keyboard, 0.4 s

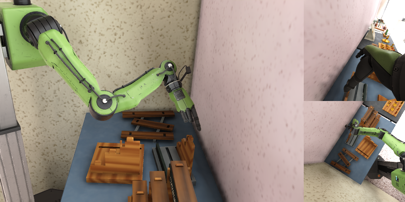R 184 524 919, 42 91 5, 17 -3 -99, 72, tips 15 -12 123, 15 106 123, 6 44 74, -10 40 66. Base. Camera 800, 2 44 90, 100 -4 0

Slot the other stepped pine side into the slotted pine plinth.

> f39
